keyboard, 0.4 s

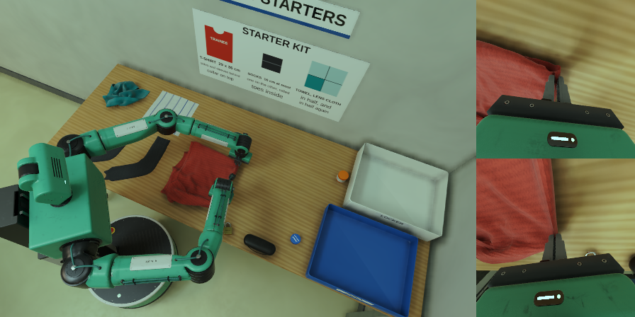R -54 1426 539, -10 99 6, 93 11 -36, 2. L 38 1428 755, -9 100 3, 92 10 -38, 7. Base. Camera 2303, 2 88 48, 100 -3 0

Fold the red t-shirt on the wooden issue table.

R> d11 f11 s4 L> d11 f11 s4 x1
